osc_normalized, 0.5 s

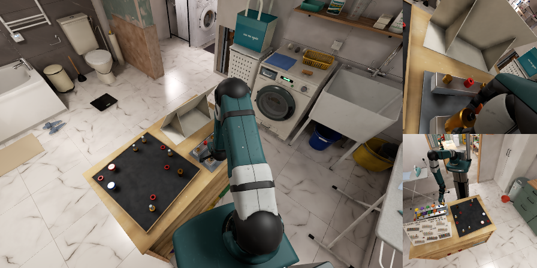R 517 -75 101, 0 0 -100, 98 -19 0, 20, tips 17 23 124, 14 71 126, 6 44 70. Base. Head -18 52. Camera 12 150 1001, 59 -19 -79, -31 -95 0

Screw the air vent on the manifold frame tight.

[0.000, 0.000, 0.000, 0.000, 0.000, 0.000, 0.89, -0.103, 0.083, 0.003, 0.106, -0.080, 0.000, 0.000, 0.000, 0.000, 0.000, 0.000, 0.000, 0.000, 0.000]
